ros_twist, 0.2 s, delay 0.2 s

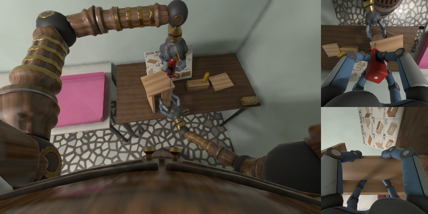R 596 -37 151, 90 43 0, -31 65 -70, 101, tips 0 -62 177, 52 -12 176, -8 59 177, -59 9 177. L 611 -53 496, -1 -2 -100, -82 58 -1, 34, tips 0 27 176, 21 -6 175, -10 -27 177, -32 6 178. Base. Camera 96 1 1078, 42 1 -91, 2 -100 0

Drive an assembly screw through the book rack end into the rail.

right_twist: {linear: {x: 0.000, y: 0.000, z: 0.000}, angular: {x: 0.00, y: 0.00, z: 0.00}}
right_gripper: {position: 0.086}
right_thumb: {thumb_x: 0.000, thumb_y: 0.000, thumb_z: 0.000}
right_index: {index_x: 0.000, index_y: 0.000, index_z: 0.000}
right_middle: {middle_x: 0.000, middle_y: 0.000, middle_z: 0.000}
right_ring: {ring_x: 0.000, ring_y: 0.000, ring_z: 0.000}
left_twist: {linear: {x: -0.019, y: -0.011, z: -0.009}, angular: {x: 0.06, y: -0.09, z: 0.00}}
left_gripper: {position: 0.019}
left_thumb: {thumb_x: 0.000, thumb_y: 0.000, thumb_z: 0.000}
left_index: {index_x: 0.000, index_y: 0.000, index_z: 0.000}
left_middle: {middle_x: 0.000, middle_y: 0.000, middle_z: 0.000}
left_ring: {ring_x: 0.000, ring_y: 0.000, ring_z: 0.000}
cmd_vel: {linear: {x: 0.000, y: 0.000}, angular: {z: 0.00}}
